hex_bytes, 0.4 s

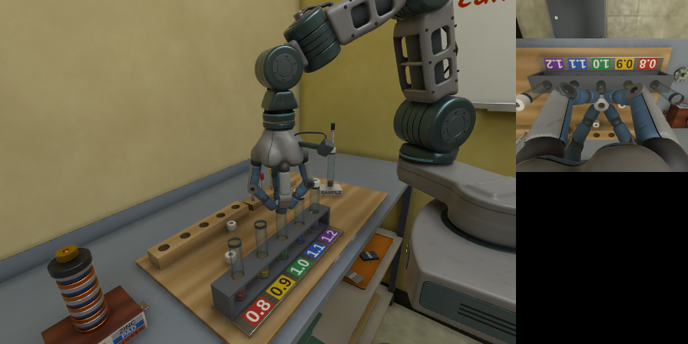R 32 260 482, -1 100 0, -100 -1 -8, 17, tips 0 -19 154, 18 0 154, 0 17 154, -18 0 154. Base. Camera 424, -2 36 93, 100 6 0

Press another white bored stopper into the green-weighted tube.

80280083C800800800FB88008197F38008008008008008007F6800815800800800
